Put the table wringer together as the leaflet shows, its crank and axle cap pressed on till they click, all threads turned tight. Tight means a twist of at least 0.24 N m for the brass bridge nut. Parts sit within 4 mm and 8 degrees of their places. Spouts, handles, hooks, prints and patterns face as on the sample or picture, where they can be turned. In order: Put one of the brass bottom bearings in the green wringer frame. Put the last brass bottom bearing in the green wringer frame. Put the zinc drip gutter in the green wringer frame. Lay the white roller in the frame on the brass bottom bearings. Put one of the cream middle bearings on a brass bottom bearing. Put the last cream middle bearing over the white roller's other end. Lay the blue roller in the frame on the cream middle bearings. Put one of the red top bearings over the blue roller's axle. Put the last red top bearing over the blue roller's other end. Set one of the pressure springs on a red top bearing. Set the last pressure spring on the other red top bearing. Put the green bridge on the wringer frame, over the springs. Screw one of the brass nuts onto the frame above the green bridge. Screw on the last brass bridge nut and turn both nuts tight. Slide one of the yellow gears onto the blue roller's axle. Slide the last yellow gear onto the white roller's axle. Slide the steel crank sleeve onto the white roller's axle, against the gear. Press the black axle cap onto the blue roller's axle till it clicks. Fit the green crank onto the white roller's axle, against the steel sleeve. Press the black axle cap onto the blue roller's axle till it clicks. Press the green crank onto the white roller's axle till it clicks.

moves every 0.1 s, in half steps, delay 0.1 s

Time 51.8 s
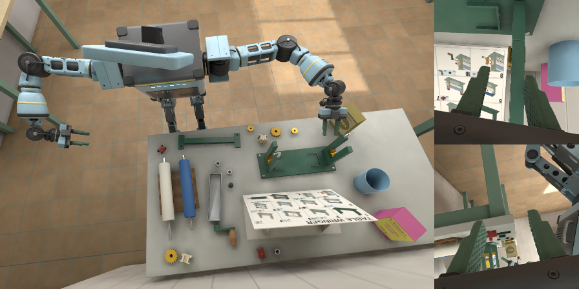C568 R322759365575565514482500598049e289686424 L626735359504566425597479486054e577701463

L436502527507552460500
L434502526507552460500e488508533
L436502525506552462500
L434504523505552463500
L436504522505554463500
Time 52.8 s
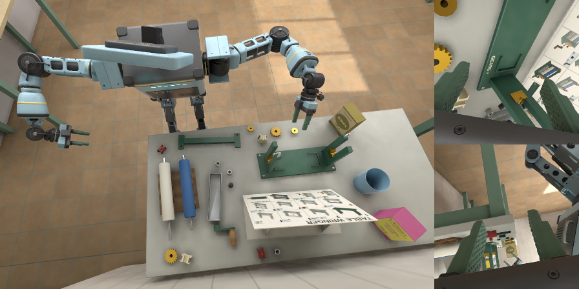C568 R322759365575565514482500598049e289686424 L591736371486576437508437422083e571703477

L435504496498554465500e500502500
L435502493498554468500e503502497
L435504491498556468500e507500487
L436506486498556465500e509502481
L437504482496556466500
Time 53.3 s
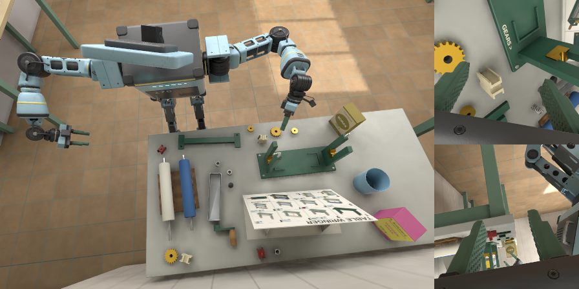C568 R322760365575565514482500598049e289686424 L573738370481581444448443436083e572704475

L439502481495556468500
L439504478496556469500
L441504475495556468500
L441502472495556468500
L443504471493556469500
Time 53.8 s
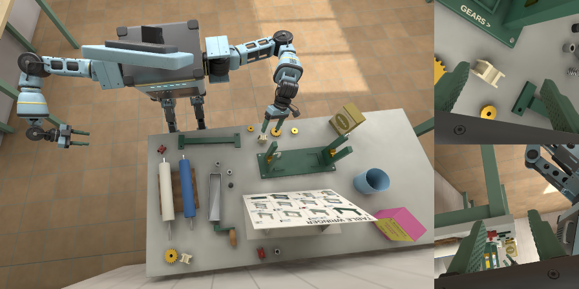C568 R322759365575565514482500598049e289686424 L556738364479585451409465477083e576702465

L443504471495558470500
L445504468495558470500
L445504465493558469500
L447504463492556471500
L449504463494556472500
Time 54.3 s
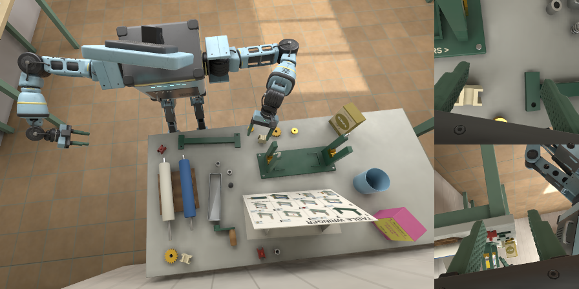C568 R322759365575565514482500598049e289686424 L541739355480588458405494532083e580701447

L451504462494558472500
L451504459494558472500
L453504456492558473500e498494421
L453506456492558473500
L455504455492558473500
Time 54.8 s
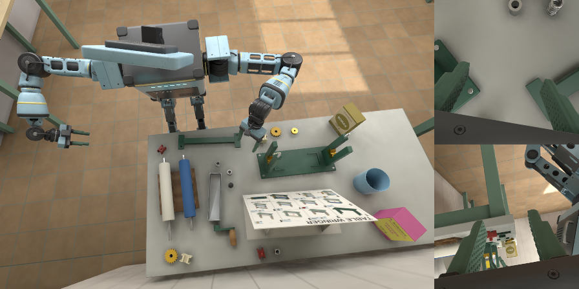C568 R322759365575565514482500598049e289686424 L527740343482591462438519576083e579700426

L456506453494558472500
L459504450494558472500
L460506452492558473500
L460506449492560473500e474490431
L463506449492560473500
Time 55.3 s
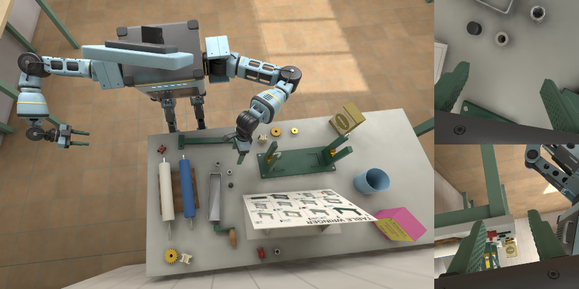C568 R322759365575565514482500598049e289686424 L515742330486593466494534594083e573699405

L463504446492558473500
L465506447495558473500
L466504446495560473500
L464506444492560473500
L464506444492558473500
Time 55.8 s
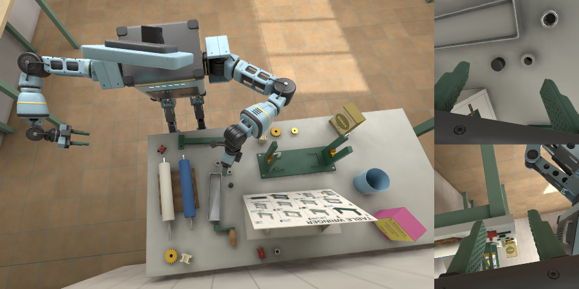C568 R322759365575565514482500598049e289686424 L505743316491594467553533578083e562698388

L464508444494558472500e456490448
L464508444494560472500e455486452
L466508446495560473500
L467508444495558473500
L470516447495556473500
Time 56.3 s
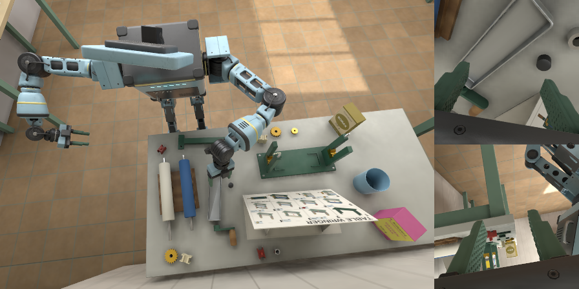C568 R322759365575565514482500598049e289686424 L495745301496594466592516535083e549696374

L476518455494550478500
L486524471495540482500
L497520486497526486500
L500510494
hold
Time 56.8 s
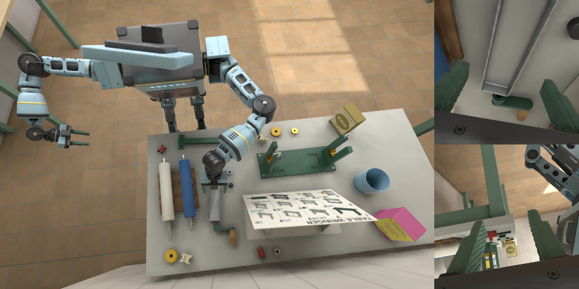C568 R322759365575565514482500598049e289686424 L491750292500593463600500499083e543697370

L500500500
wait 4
L501502501
hold
L500500500
hold
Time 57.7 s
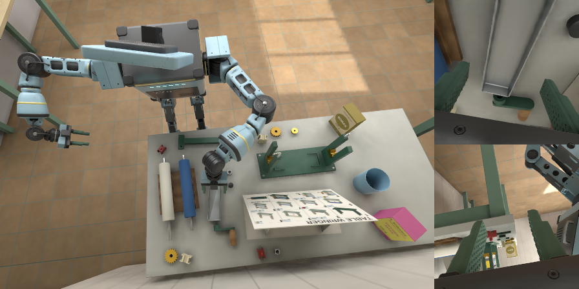C568 R322759365575565514482500598049e289686424 L491751292500593463600500500083e543697370

L499502499
L500520492500502500500
L500538483
L501552479500502500500
L499556477
L499550480499502501500
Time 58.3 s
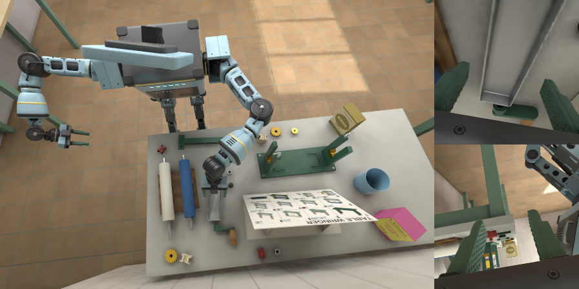C568 R322759365575565514482500598049e289686424 L491761288500593463600500498083e540703368

L500540483
L501528490
L500518494
L500508497
hold
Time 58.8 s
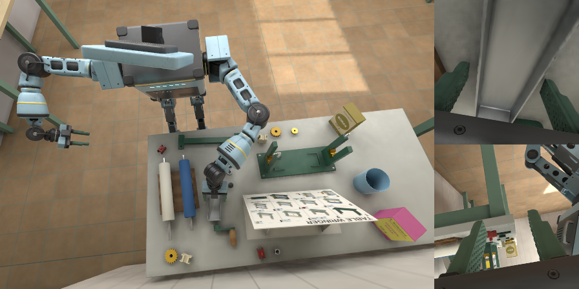C568 R322759365575565514482500598049e289686424 L491768285499593463600500497083e538707367

L500500500
L500500500500500500494
hold
L500500500500500500494
L500500500500500500494
L500500500500500500494
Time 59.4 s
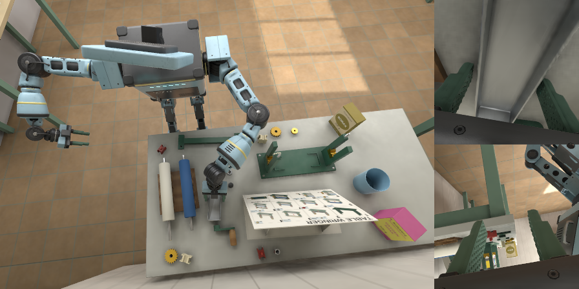C568 R322759365575565514482500598049e289686424 L491768285499593463600500497071e538707367

L500500500500500500494
L500500500500500500494
L500500500500500500494
L500500500500500500494
hold
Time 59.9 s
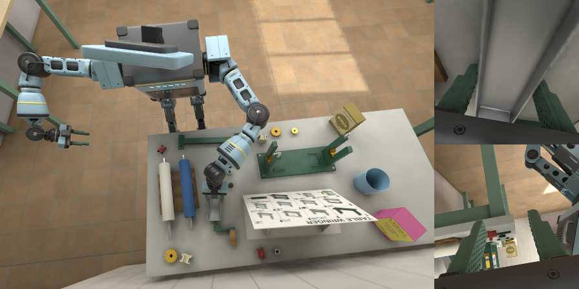C568 R322759365575565514482500598049e289686424 L491768285499593463600500497061e538707367

L500500500500500500494
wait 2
L499476501501500501500
L500452508503502503500
L516430526506504505500
L535424544509504508500
L551422551509504511500
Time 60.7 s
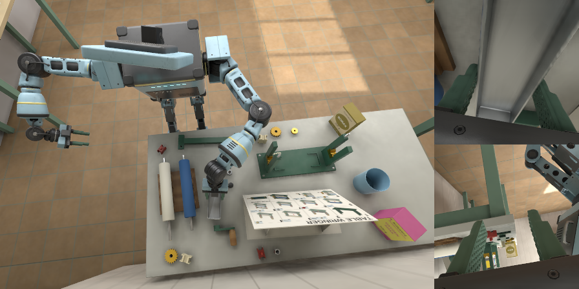C568 R321759365575564514482500598049e289686424 L493757289495594466600503496061e544701370

L558426555509506511500
L562428551509508511500
L562426545509508514500e547472547
L566420532509504514500
L567418516510496512500
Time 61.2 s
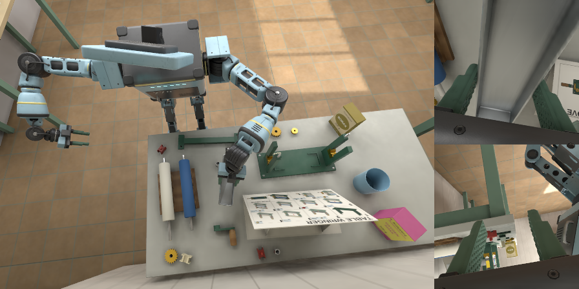C568 R322760365575565514482500598049e289686424 L509737302482595474598516490061e558694383

L569418499516482512500
L572424485521468509500
L576430475520460508500
L580430471517458505500
L584436475513458504500
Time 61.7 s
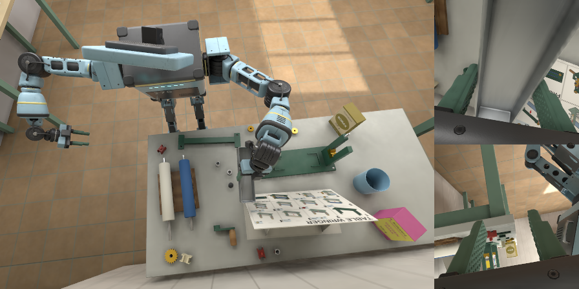C568 R322759365575565514482500598049e289686424 L529716300477596484595526518061e553685380

L590442480508458500500
L597450496507456498500
L599460511507456498500
L603472528506456500500
L600486542504460498500
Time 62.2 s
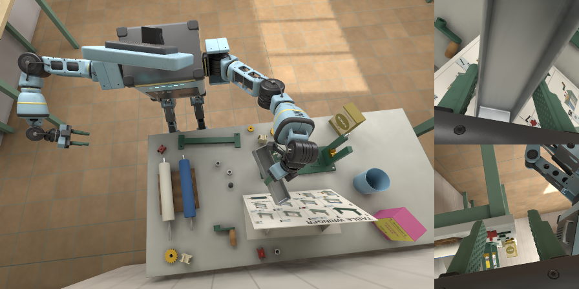C568 R322759365575565514482500598049e289686424 L554702299482597484580524556061e548677378

L598502554506462497500
L592512560507466496500
L585524561505468494500
L581536563507468493500e554516559
L577550561507468493500e550520561
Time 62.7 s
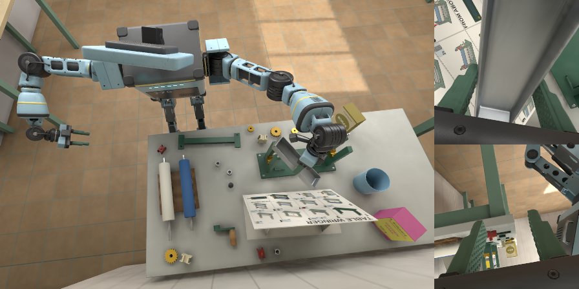C568 R322759365575565514482500598049e289686424 L579705314491598484557518580061e562680391

L573558560507468490500
L564572558507468487500
L557578551507466484500
L547586544507464481500
L538594539506464479500
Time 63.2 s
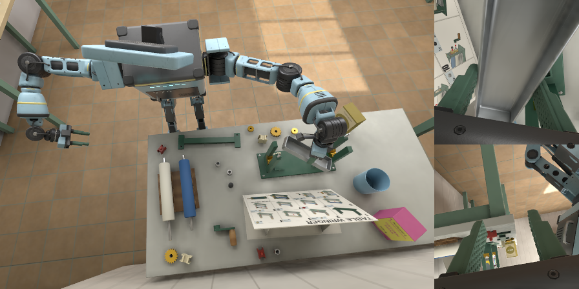C568 R322759365575565514482500598049e289686424 L598724329508599490530507595061e572689407

L528600532506462476500
L518602525505462474500
L505594515502466477500
L495586509502472480500
L489566503501480484500
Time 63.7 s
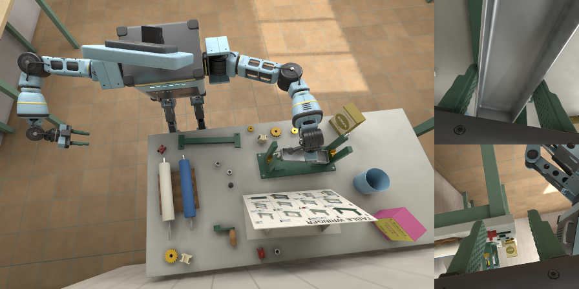C568 R322759365575565514482500598049e289686424 L603751335531595501497500600061e575698411

L489546500500488492500
L494530500500494497500e498504493
L497518500e498498496
L500506500
L500502500
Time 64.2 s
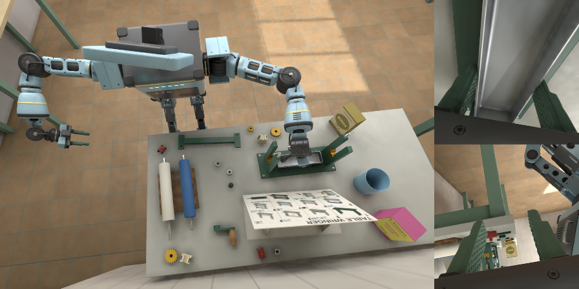C568 R322759365575565514482500598049e289686424 L602760335537593504489500599061e575699409

hold
hold
L496504499499500501500
L492510500499498504500
L494514500499498504500
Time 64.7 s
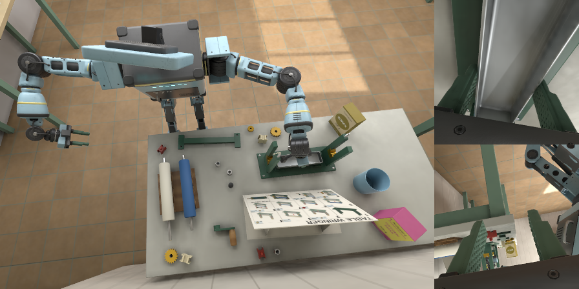C568 R322759365575565514482500598049e289686424 L601762335536593504489500599061e575700409

L500512500
L506506500
L509502503
L504502501500500497500
L501502501500500494500
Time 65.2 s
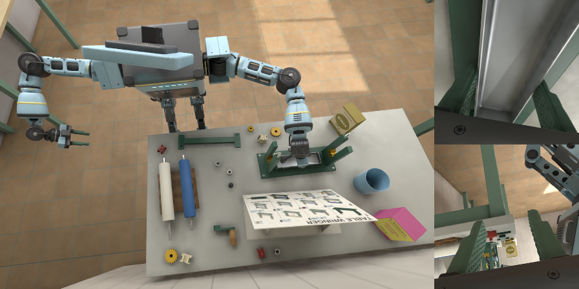C568 R322759365575565514482500598049e289686424 L602764336535594504488500599061e575700409

L500500503
L499500504
L499500499
L498502493
L498504496
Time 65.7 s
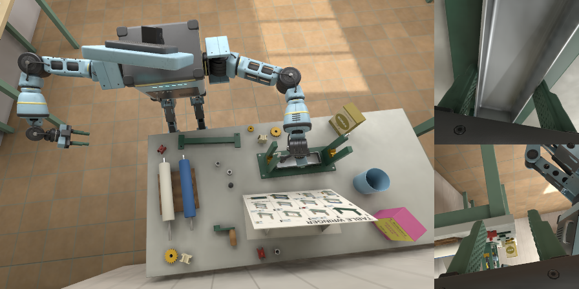C568 R322759365575565514482500598049e289686424 L601764336537593504488501599061e574701409

L499506501
hold
hold
hold
L500502500500500500510
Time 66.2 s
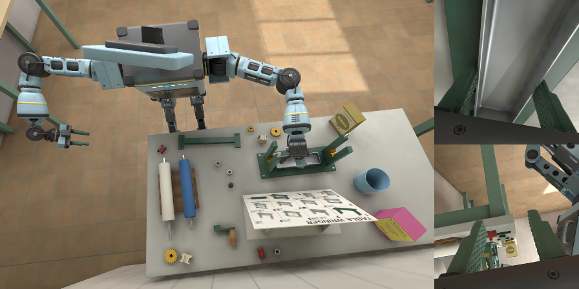C568 R322759365575565514482500598049e289686424 L601765336537593504488501599061e575701409

hold
hold
hold
L500486500
L500460500
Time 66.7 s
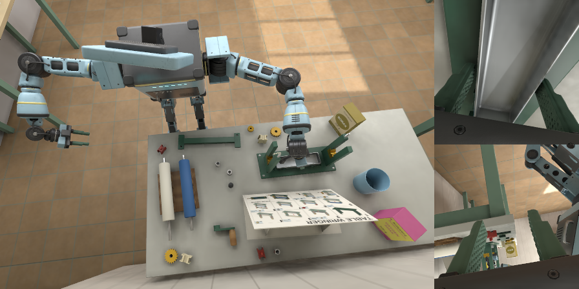C568 R322759365575565514482500598049e289686424 L601764336537593504488501599071e575701409

L500432500502504504500
L497414500499514513500
L483404495499522521500
L462404491499526527500
L444408483499528530506e495468490
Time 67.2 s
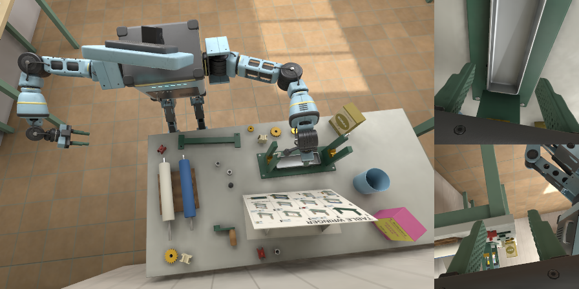C568 R322759365575565514482500598049e289686424 L597742335524597499503501600071e575695412

L434414479501526531500e487466476
L427420472501518528500
L423428468502508527500
L420430466502496527500
L417436463504488525500
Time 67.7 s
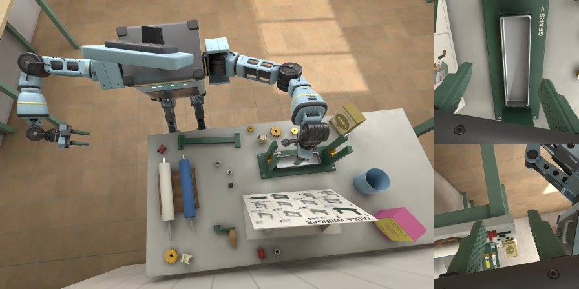C568 R322759365575565514482500598049e289686424 L577720327496600498515503599077e570687402

L414444463505482524500
L410448462506478522500
L407452462508476521500
L406458463509474517500e461476457
L401462465509472517500e461474460
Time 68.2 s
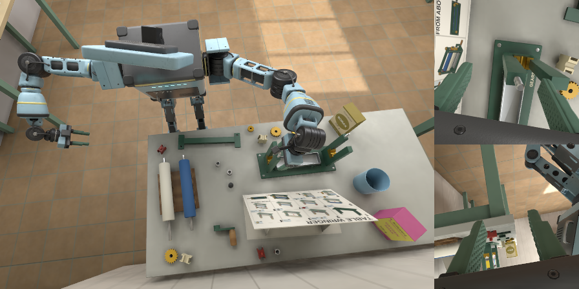C568 R322759365575565514482500598049e289686424 L552706318477597501494497600077e560680389

L399466468509470517500
L397472472510468515500
L394474472510466512500
L395484475512466511500
L393490476510464510500
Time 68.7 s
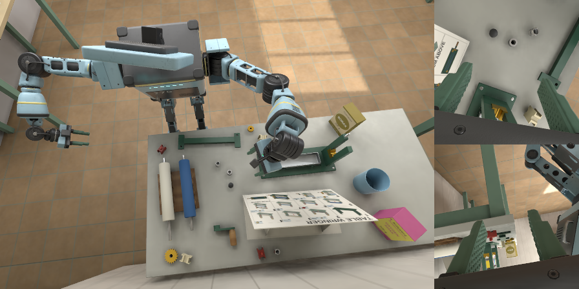C568 R322759365575565514482500598049e289686424 L523699310464593502466485593077e550677380

L395498478512460508500
L393504479511458505500
L395512480511456502500
L396516482513454501500e470490482
L396522485511454500500e467490480
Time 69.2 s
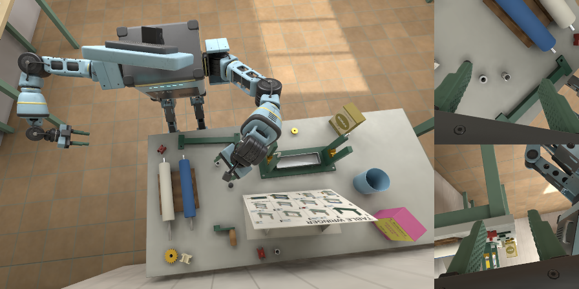C568 R322759365575565514482500598049e289686424 L494701304461592497433474570077e542675374

L399526487510452498500e467488483
L399534490508450497500
L402536493507450496500
L404540494507448496500
L406542494504448496500
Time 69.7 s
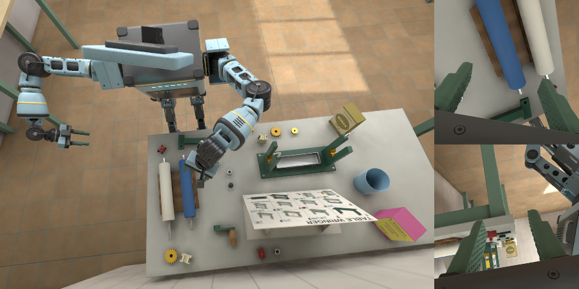C568 R322759365575565514482500598049e289686424 L467710302468594487409473530077e531672369

L407548497503448494500
L411550498503450491500
L414554498500460486500
L415556497497474480500
L419558498497482477500
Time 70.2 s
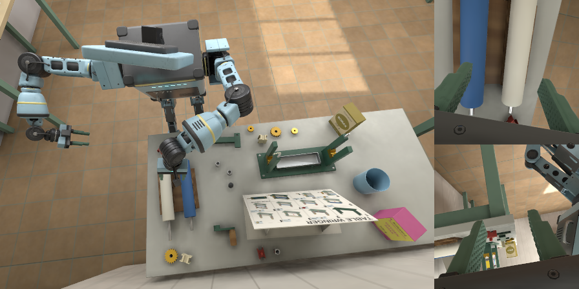C568 R322759365575565514482500598049e289686424 L442724301486596478402484492077e509670363

L426562499497486477500
L446560499497488480500
L476554499498492484500e443514496
L494540500498496490500
hold
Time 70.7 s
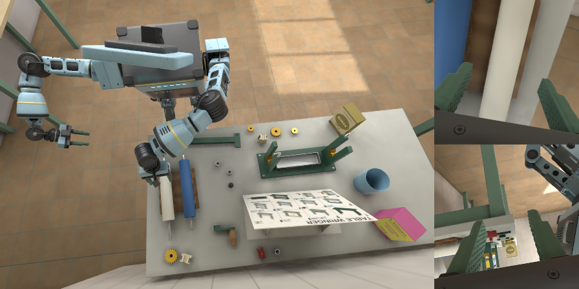C568 R321759365575565514482500598049e289686424 L431738301505597475401500483077e489674361

L503504500
hold
L500500500
L498512496
L497532489
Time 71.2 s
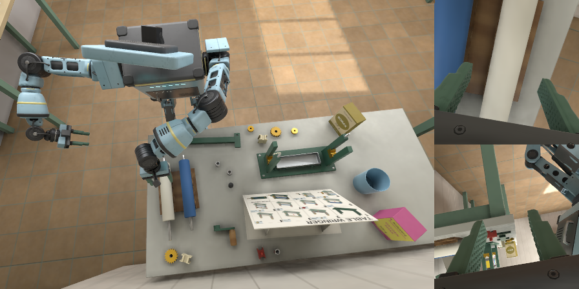C568 R322759365575565514482500598049e289686424 L431740301505597475401500483077e489675360

L500548483
L501558482
L500562483
L501564484
L502558486
